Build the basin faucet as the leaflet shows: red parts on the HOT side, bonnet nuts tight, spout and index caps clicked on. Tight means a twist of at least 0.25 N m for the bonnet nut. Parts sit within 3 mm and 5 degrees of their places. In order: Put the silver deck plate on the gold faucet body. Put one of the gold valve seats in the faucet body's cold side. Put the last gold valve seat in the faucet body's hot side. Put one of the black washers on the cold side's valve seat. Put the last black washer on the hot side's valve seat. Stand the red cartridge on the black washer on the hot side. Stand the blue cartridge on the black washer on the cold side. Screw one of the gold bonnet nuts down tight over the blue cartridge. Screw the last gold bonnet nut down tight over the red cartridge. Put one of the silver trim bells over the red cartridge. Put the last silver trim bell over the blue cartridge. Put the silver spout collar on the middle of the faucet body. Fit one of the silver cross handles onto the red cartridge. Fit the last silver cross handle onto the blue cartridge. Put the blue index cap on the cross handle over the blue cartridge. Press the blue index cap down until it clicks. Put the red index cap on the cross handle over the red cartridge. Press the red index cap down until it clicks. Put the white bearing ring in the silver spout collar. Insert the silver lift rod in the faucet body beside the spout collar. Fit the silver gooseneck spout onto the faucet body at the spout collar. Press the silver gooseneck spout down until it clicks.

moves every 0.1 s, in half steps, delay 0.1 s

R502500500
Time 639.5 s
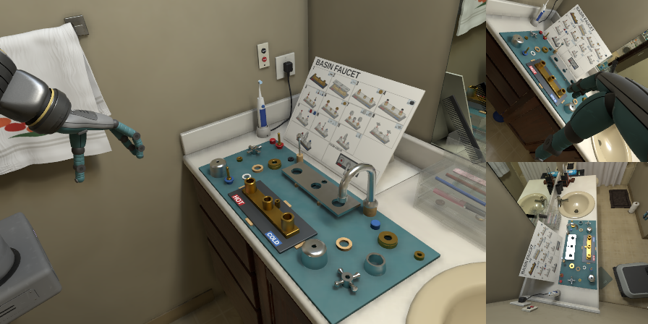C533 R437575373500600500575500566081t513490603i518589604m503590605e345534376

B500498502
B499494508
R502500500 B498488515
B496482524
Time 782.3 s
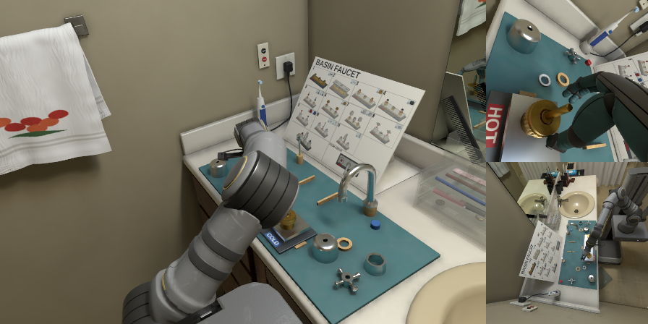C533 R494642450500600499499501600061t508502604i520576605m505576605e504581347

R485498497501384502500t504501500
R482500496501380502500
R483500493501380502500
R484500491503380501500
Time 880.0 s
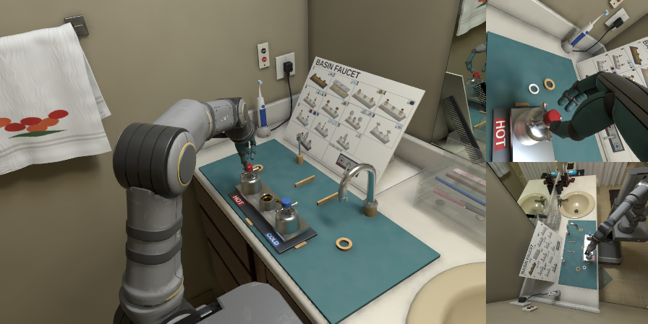C533 R490626447500600501529500596020t512523604i520555605m505556605e467559347

Rt500504500i500495500m500495500
Rt500504500i500495500m500495500
Rt500504500i500495500m500495500
Rt500504500i500494500m500495500
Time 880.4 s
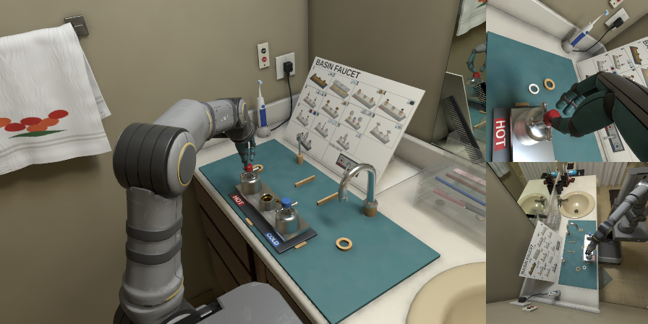C533 R490626447500600501529500596011t513528604i520550605m505551605e467559347

Rt500504500i500494500m500495500
Rt500504500i500495500m500495500
Rt500504500m500495500
R500502500t500505500
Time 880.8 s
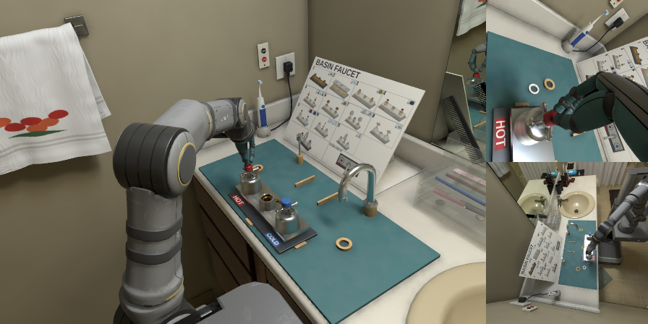C533 R490626447500600501529500596000t513532604i520544606m505545605e467559347

R500506500t501508497i499495498m500496498
R500510500t503523489i496488494m499489493
R501514502t503523488m499489493
R501516502t502516493i498491496m499492496
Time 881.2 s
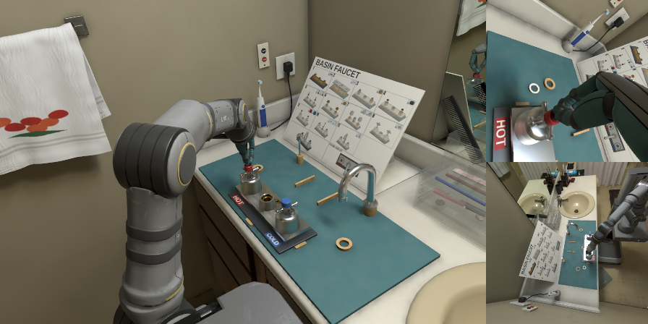C533 R490627447500600500529500596000t512538603i518542605m505541604e467560347

R500516500t501507497i501495498m499497499
R498520501497500499500t502513494i500491497m500494497
R497524499t505528483i495485492m499487491
R496528500t507537473i493480488m498482487
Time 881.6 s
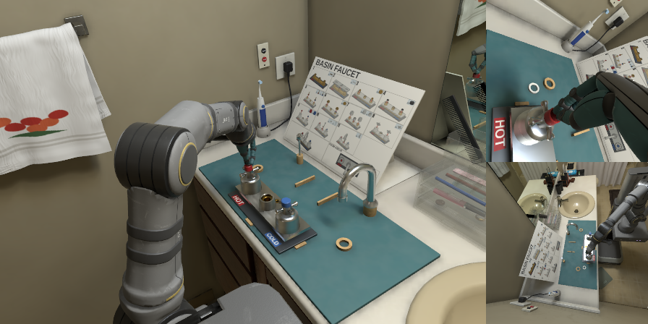C533 R491628447500600501529499596000t512538603i520541605m504540604e467560347

R496532500
R496536497t506534474
R495542496i494484490
R499502503500500500500i494484490
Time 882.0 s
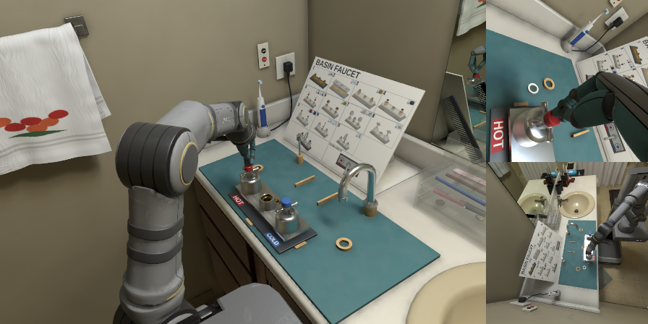C533 R491628447501600502529498596000t513542602i519537604m505540604e467560348

hold
hold
Rt506532474i495484490
Rm497483488
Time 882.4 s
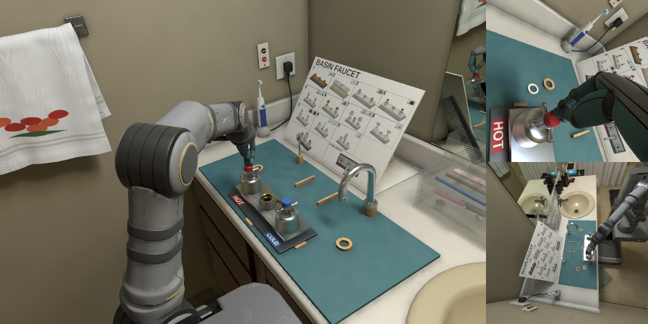C533 R491628447501600502529498596000t513542602i519537604m505540604e467560348

Rt505532474i496484491
R501500502t504529477i497486492m497485490
R501494502t502523483i499489495m497488493
R501488502t500517488i500493497m498492495
R501486502t499511492i503496498m497496498
Rt499503496i505501501m496500501
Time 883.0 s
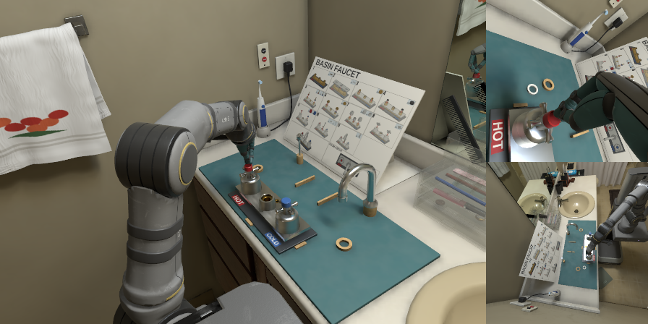C533 R491627448501600502529498596000t513540602i520537604m506539604e467560348

Rt497496499i503506502m497504503
hold
Rt498495501
Ri499500500m500501501
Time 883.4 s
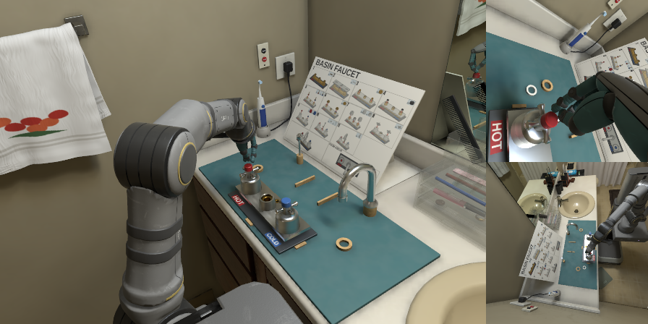C533 R491626448501600502529498596000t512539600i523542606m503542606e467560347

Rm501500500
Rt500495503i499504501m501497497
Rt500483505i500519503m500491487
Rt497465504i497536502m500490471
Rt498461500i495538498m499496464
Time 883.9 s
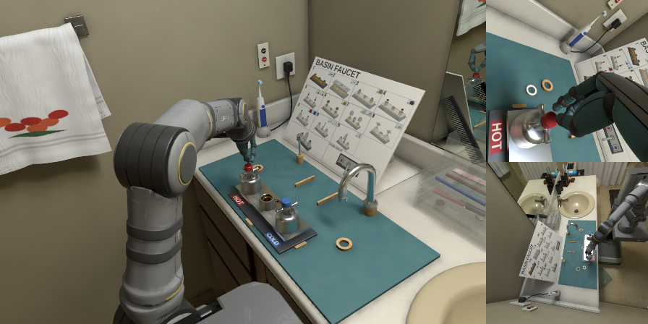C533 R491626448501600502529498596000t511531603i523548607m505539602e467560347

Rt501469498i492528496m501504472
Rt503483497i494515496m501505486
Rt503492498i496506498m501501497
Ri498502499m501501498
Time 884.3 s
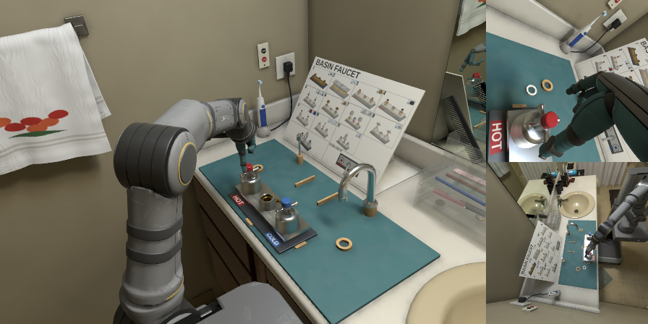C533 R491626448501600502529498596059t511491603i515588604m504537564e467560347

Rt501499500
Ri499500500m501500498
hold
R498496505500506500500t501509501i499495501
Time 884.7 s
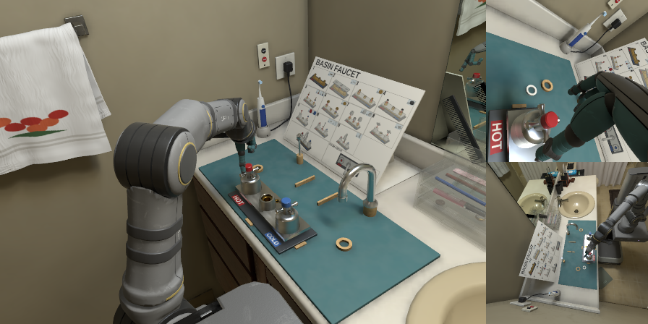C533 R491626448501600502529498596061t512489603i514588604m505537562e467560347

R497484515500516500500t501513496i499489496
R494488531498532501500t500516490i499489494
R490510546498550501500t500513487i500489486
R490538553498564501500t500511490i500490489
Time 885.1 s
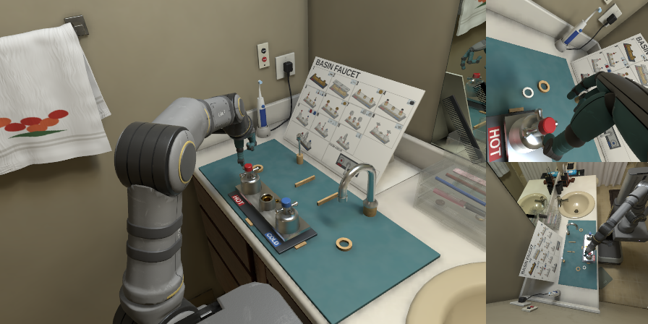C533 R490625450500600501538499593038t513505598i513575600m505536562e467560349

R490556558500574500500t500506495i501490493
R491562555500580500500i500497498
R490564553502582499500t500502500
R491566552500582500500t501506499i501495499m500500499
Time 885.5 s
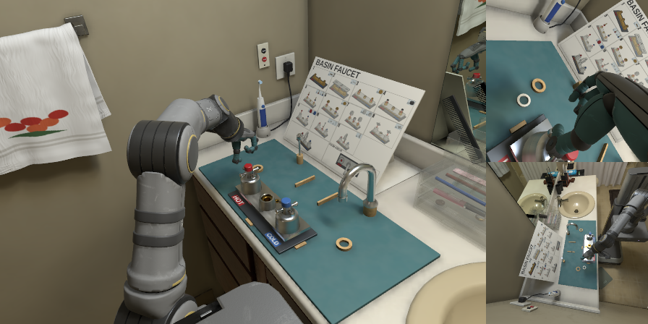C533 R489633458500600500569500572026t513513590i513565591m505536562e466564360

R490570553499580498500t500501500i500498500m500500501
R491568550499572498500t500505499i501494499m500500499
R490564546500560500500t501513497i502487496m500500498
R492550536502544499500t500499501i500501501m500500501
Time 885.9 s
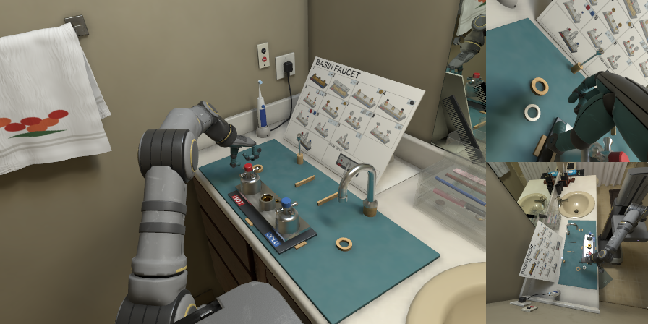C533 R487643466500600499592501538019t513517590i514561590m505536562e462575376

Rt500495501m500500501
hold
R499504503500504500500
hold
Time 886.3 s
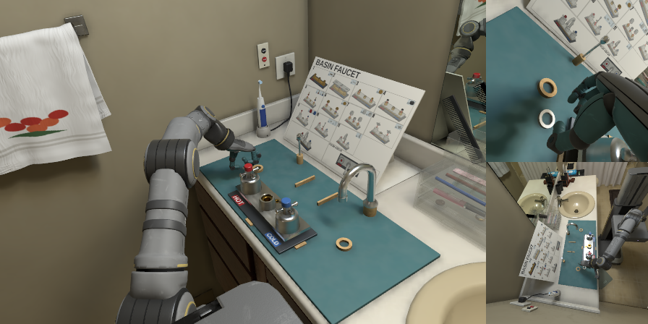C533 R487648470500600500597500524021t513516590i514563592m505536562e460585384

hold
hold
R498516501
R498530501
R498546501
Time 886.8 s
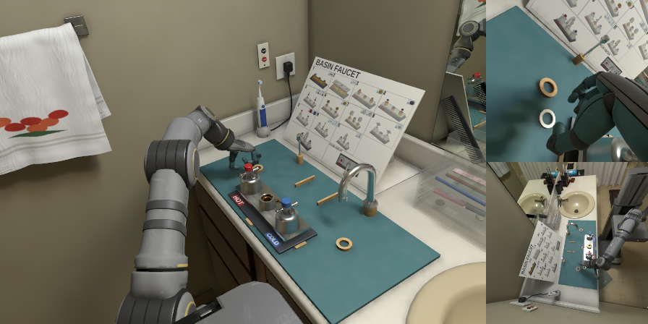C533 R487649470500600500597500524022t513515590i514563592m505536562e460585384

R500550500
R500544500e506514508
R500534500
R500522500
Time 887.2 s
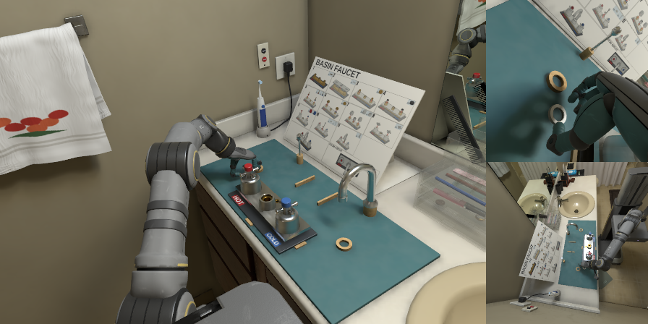C533 R486656470500600500597500524022t513515590i514563592m505536562e460587385

hold
hold
Ri500501500
hold
hold
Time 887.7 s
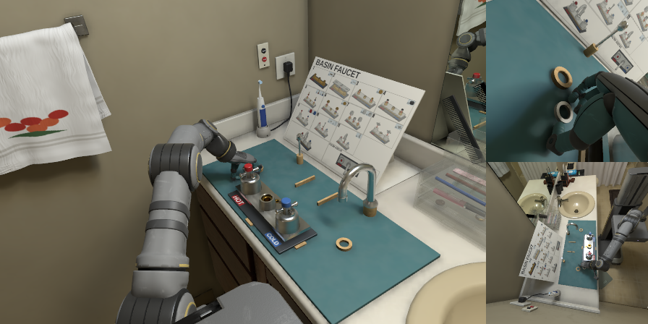C533 R487658470500600500597500524022t514515590i514563591m505536562e460588386

Rt500504500i500495500
hold
Rt500504500
Rt501503500i501495500
hold
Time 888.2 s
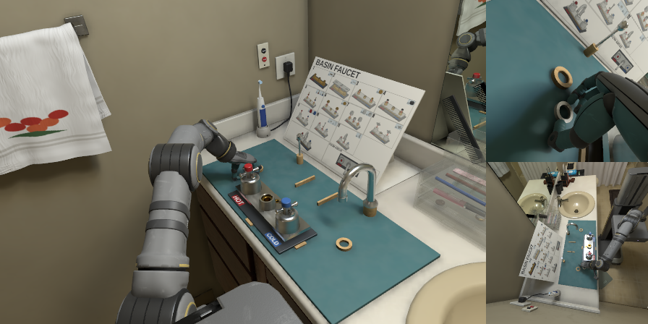C533 R487658470500600500597500524016t514519590i514558591m505536562e461588386

Rt500502500i500496500
Rt500499500i500499500
Rm500500499
R500498500t500501500i500498500m500500498
Rt500502499
R500482500500498500500m500500498
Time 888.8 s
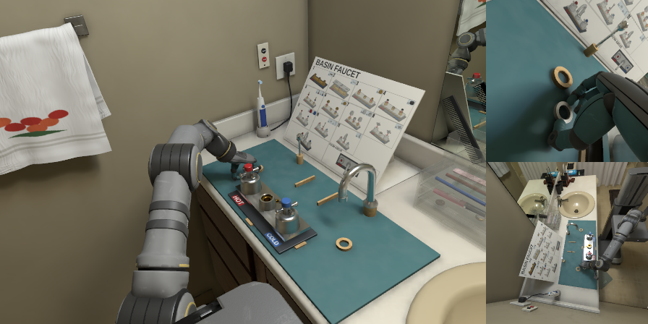C533 R487658470500600500597500524015t514519591i514557591m505536561e461588386

R500456500500494500500
R501422497500486500500
R502390492500476500500t500501500
R506370481500466500500
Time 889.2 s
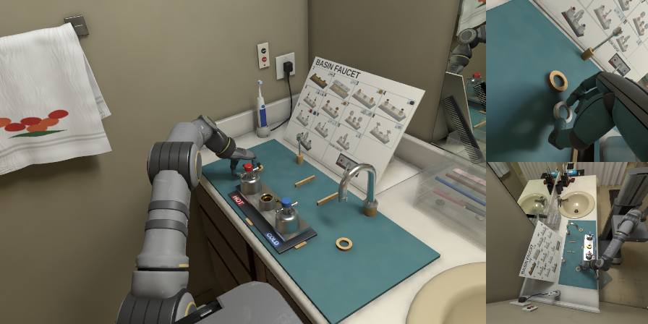C533 R486653470500600500596500527014t514520590i514556592m505537559e461586384

R511362469500460500500
R517370448500456500500
R527390422500452500500
R535424400500452500500
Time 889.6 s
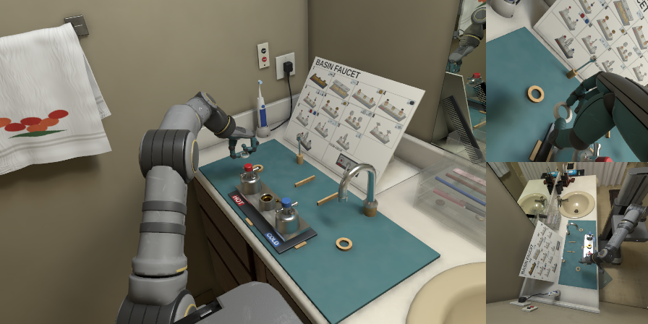C533 R488634466499600500590501544013t514521591i514556592m505536559e462574374

R539466382500450500500
R542504374500452500500
R542534371500452500500
R542556374499456498500
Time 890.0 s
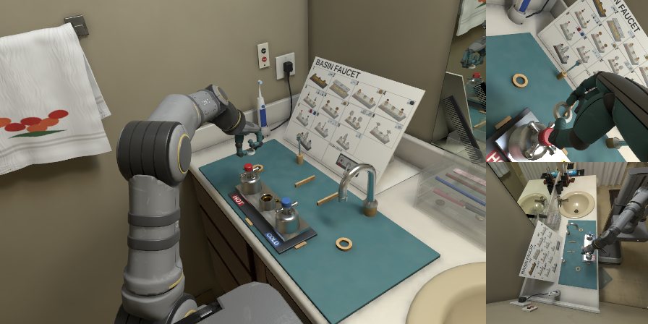C533 R493625450500600500575500566013t514521591i514556592m505536559e463562355

R540572384497460499500
R532580406497466499500
R522578434498474501500
R513564461500482500500
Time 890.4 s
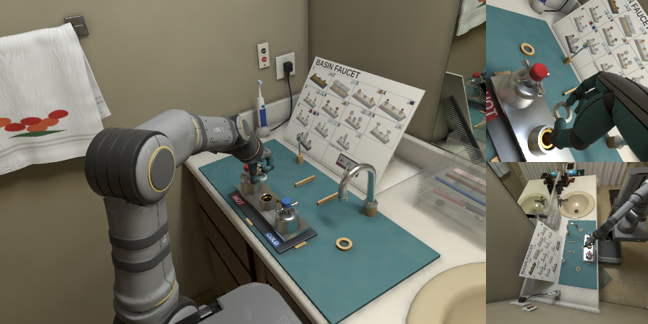C533 R500634432500600500558500581013t514521591i514556592m505536559e461557341

hold
hold
hold
hold
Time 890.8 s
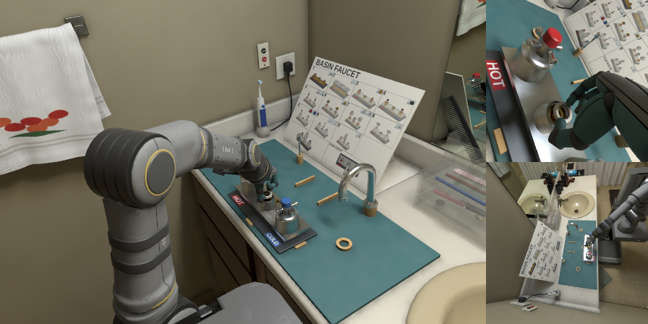C533 R501642427500600500552500586013t514521591i514556592m505536559e461557341

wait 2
R498502501
R498504501502500499500
R498506501
R498508501
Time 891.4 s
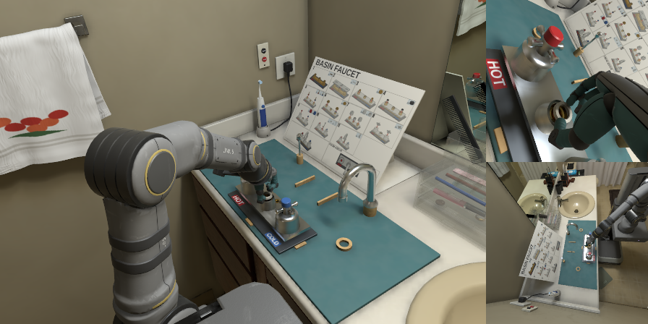C533 R501643427500600500552500586013t514521591i514556592m505536559e461557341

hold
hold
hold
hold
hold
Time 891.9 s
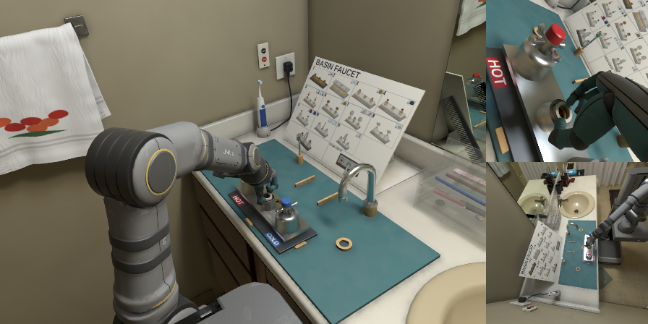C533 R501644427500600501552499586013t514521591i514556592m505536559e462557341

Ri500499500
Rt500499500i500501500
Rt500498500i500502500
Rt500497500i500502500
Rt500497500i500503500
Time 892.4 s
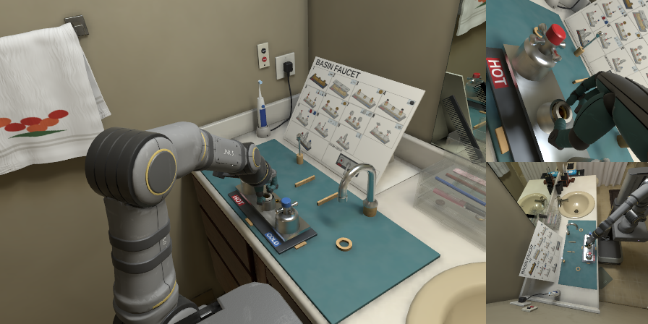C533 R501644427500600501552499586016t514519591i514558592m505536559e462557341

Ri499504500m500500501
Rm500500502
hold
Ri500500499m500500502
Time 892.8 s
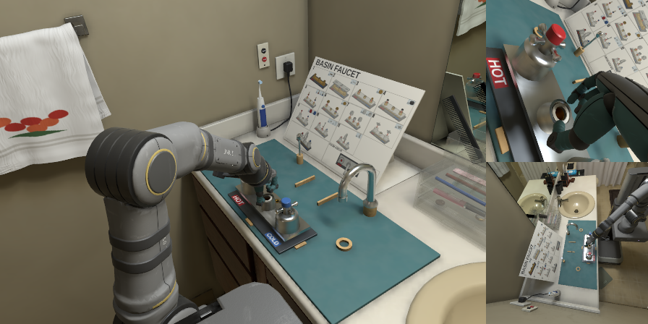C533 R501644427500600501552499586020t514517591i514562592m505536561e462557341

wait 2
R501480502
R500464500
R500464500
R498476501
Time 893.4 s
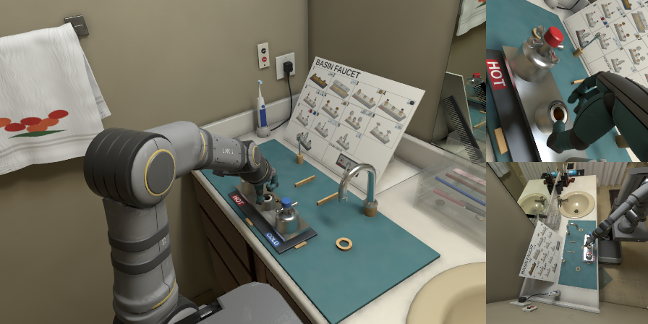C533 R501642427500600501552499586020t514517591i514562591m505536562e461557340

hold
hold
hold
hold
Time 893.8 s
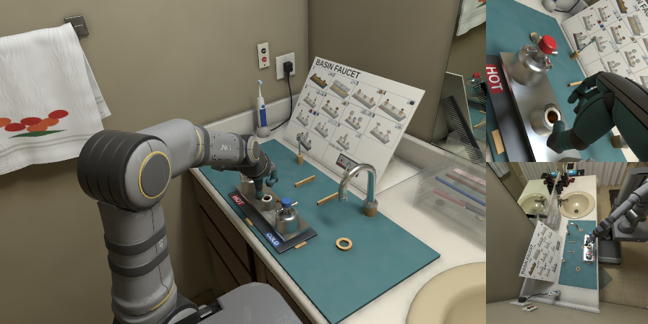C533 R501639427500600501552499586020t514517591i514562591m505536562e460557339

hold
Rt500498503i500503505m500500504
Rt500492510i501512512m499503519
Rt501481513i503521513m499523536
Rt501478509i506520507m500544537
Rt499482503i505514501m501547522
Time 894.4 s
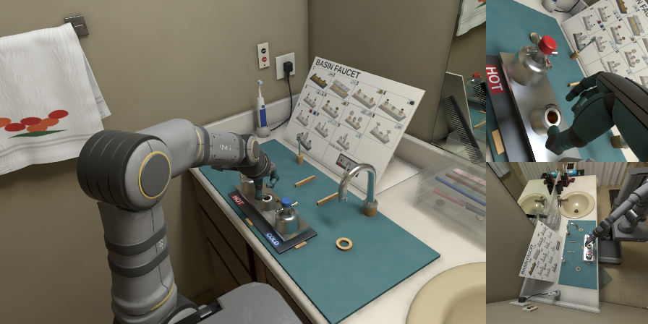C533 R501639427500600501552499586037t514508601i514575603m504540583e460557339

Rt498491500i504506499m501531506
Rt498495499m501516500
Ri501501500
hold
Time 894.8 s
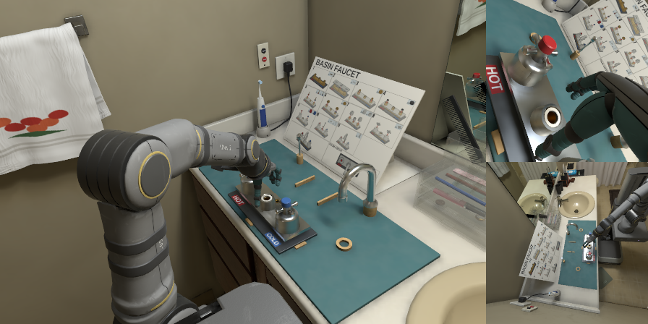C533 R501639427500600501552499586081t513490604i520588604m505587605e460557339

hold
R508480514t500509501i500492501m500495500
R516462530504500498500t500514501i500488501m500489500
R531454563505500497500t500515501i500488501m500488500
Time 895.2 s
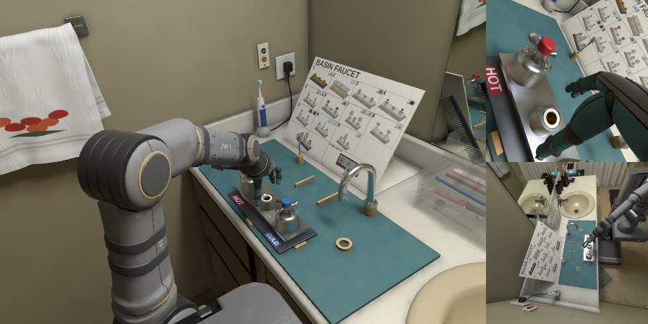C533 R501638427500600501552499586079t513494604i520584605m506587605e460557339

R543458590509500495500t500512500i500488500m500488500
R553468612512500493500t500512500i500488500m500488500e554524571
R559474623513500491500t500513500i500490500m500488500
R560478626515500490500t500511500i500489500m500488500
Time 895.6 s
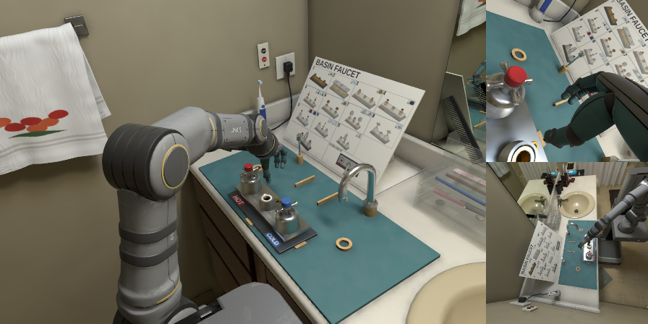C533 R508631441503600505551494586047t513510605i520569606m506571605e465559346

R561480628515502490500t500503500i500495500m500495500
R561480628516502492500t500503500i500495500m500495500
R561480628516502492500m500498500
R561482628516500492500
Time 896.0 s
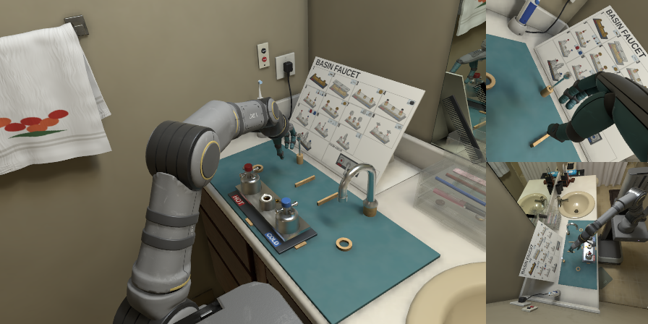C533 R517628460507599512552486584032t513517605i520561606m505562605e473566359

R559482625515500490500m500499500
R552484611m500498500
R542488588510500493500
R526492557m500499500
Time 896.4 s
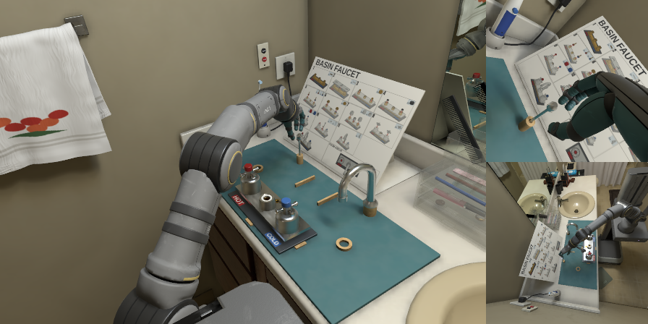C533 R527625480511598519551478583029t513519605i520560606m505560605e481583376

R514496531
hold
hold
hold
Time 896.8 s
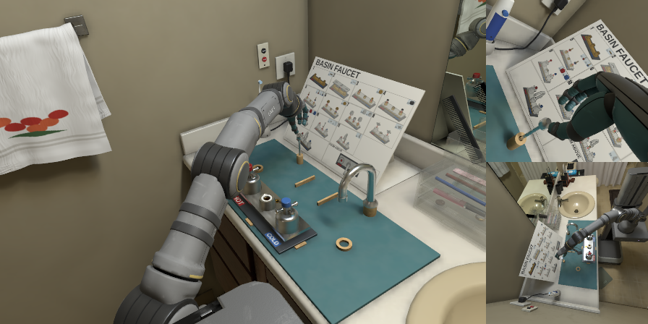C533 R529625484513597520551476583029t513519605i520560606m505560605e482588379

hold
R499514498
R499526498
R499536498
R499538498
